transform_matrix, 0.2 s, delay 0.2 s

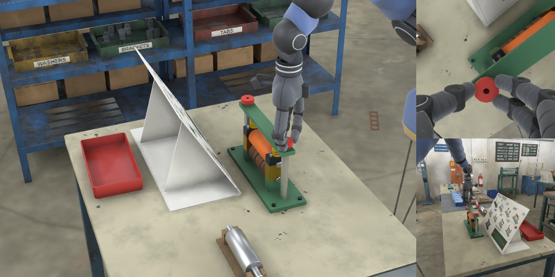R 662 -58 192, 0 0 -100, -78 -63 0, 24, tips 0 -25 176, 15 22 177, -15 21 177. Base. Camera 1438 1013 1034, -39 -75 -54, -87 49 -3
matrix: 0.632 -0.775 0.000 0.662 -0.775 -0.632 -0.005 -0.058 0.003 0.003 -1.000 0.192; gripper: 0.024; thumb: 0.000 -0.025 0.176; index: 0.015 0.022 0.177; middle: -0.015 0.021 0.177
base: 0.000 0.000 0.000

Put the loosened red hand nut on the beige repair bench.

matrix: 0.995 -0.102 -0.008 0.660 -0.102 -0.995 -0.004 -0.057 -0.007 0.005 -1.000 0.193; gripper: 0.009; thumb: 0.000 0.003 0.164; index: 0.015 0.001 0.169; middle: -0.015 0.001 0.170
